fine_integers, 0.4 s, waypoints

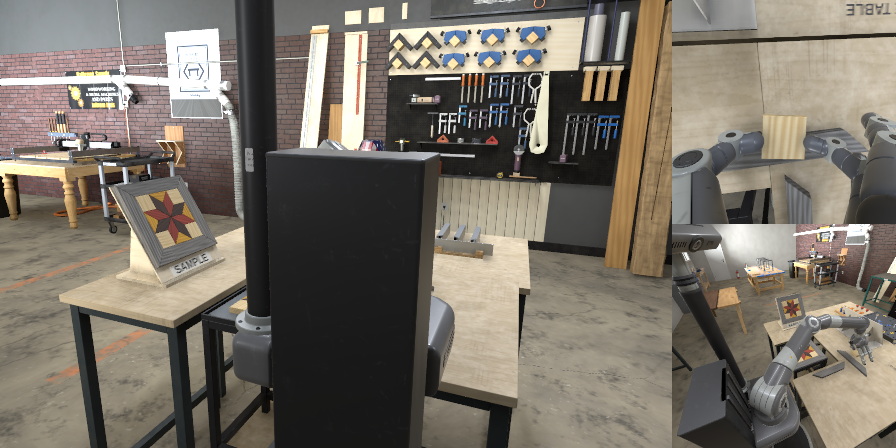R 799 197 72, 18 -9 -98, -11 -99 7, 47, tips 0 -37 159, 30 106 170, 0 34 162, -30 106 170. Base. Camera -599 -188 543, 90 38 -24, 39 -92 1
79890,19660,7168,30480,-1623,2883,4737,0,-3656,15925,3034,10597,17026,0,3412,16174,-3034,10608,17046,0,0,0

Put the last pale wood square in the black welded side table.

72988,27028,7207,30738,4589,2120,4508,0,-3447,15938,3034,11112,16728,0,3263,16083,-3034,11101,16771,4,1,0
